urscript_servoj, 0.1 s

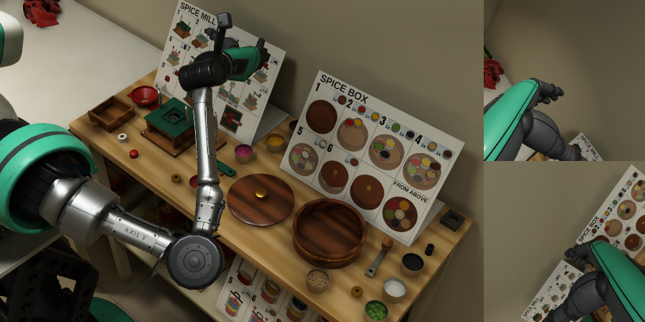R joints 42 67 -14 127 -119 63 -52, 507 -214 510, 55 81 -20, 73 -59 -36, 96, tips 15 -12 123, 21 106 124, 4 106 125, -13 107 122, -28 104 102. L joints 17 35 61 137 60 -97 81, 339 437 551, 83 -51 -21, -52 -85 3, 96, tips 15 12 123, 21 -106 124, 4 -106 125, -13 -107 122, -28 -104 102. Torso joints 417. Base. Camera -243 -941 1231, 50 47 -72, 69 -73 0
servoj([0.7357, 1.1638, -0.2530, 2.2103, -2.0781, 1.0966, -0.9000]) # right
rq_move(0) # right
set_thumb([0.015, -0.012, 0.123]) # right
set_index([0.021, 0.106, 0.124]) # right
set_middle([0.004, 0.106, 0.125]) # right
set_ring([-0.013, 0.107, 0.122]) # right
set_little([-0.028, 0.104, 0.102]) # right
servoj([0.2904, 0.6175, 1.0608, 2.3914, 1.0501, -1.6921, 1.4216]) # left
rq_move(0) # left
set_thumb([0.015, 0.012, 0.123]) # left
set_index([0.021, -0.106, 0.124]) # left
set_middle([0.004, -0.106, 0.125]) # left
set_ring([-0.013, -0.107, 0.122]) # left
set_little([-0.028, -0.104, 0.102]) # left
set_torso([0.417])
set_base([0.000, 0.000, 0.0000])

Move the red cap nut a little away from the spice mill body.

servoj([0.7362, 1.1646, -0.2521, 2.2106, -2.0774, 1.0974, -0.8995]) # right
servoj([0.2913, 0.6255, 1.0594, 2.3880, 1.0523, -1.6986, 1.4256]) # left
set_base([-0.005, 0.033, 0.0134])
